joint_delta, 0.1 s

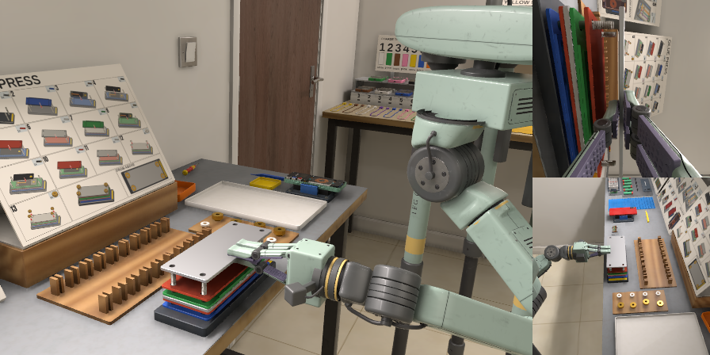R joints -101 54 95 134 59 38 -35, 640 -61 934, 48 -88 0, 0 0 100, 5. Torso joints 617. Base. Camera 1034 572 1306, -54 -78 -31, -83 56 3

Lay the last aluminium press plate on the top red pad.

R497497504501501498502495 B500500500
